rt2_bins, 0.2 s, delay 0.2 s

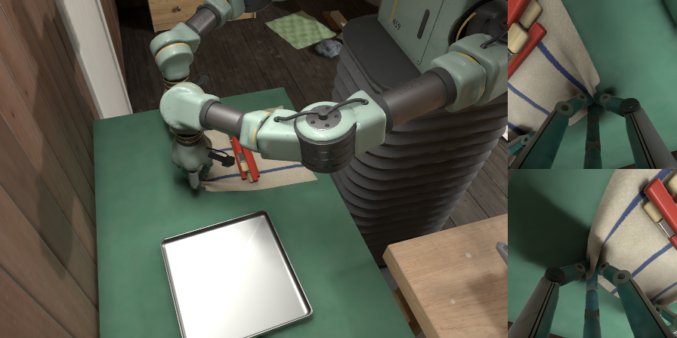R 617 -56 17, -1 5 -100, -22 98 5, 0, tips 0 -12 148, 5 3 148, -5 2 148. L 611 103 17, 0 -5 -100, 13 99 -5, 0, tips 0 13 148, 4 -2 148, -6 -2 149. Base. Camera 613 714 753, -14 -63 -76, -98 22 0

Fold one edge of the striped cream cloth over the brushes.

0 126 128 132 128 128 128 200 128 128 128 128 128 128 128 128 128 126 128 132 128 128 128 194 128 128 128 128 128 128 128 128 128 128 128 128
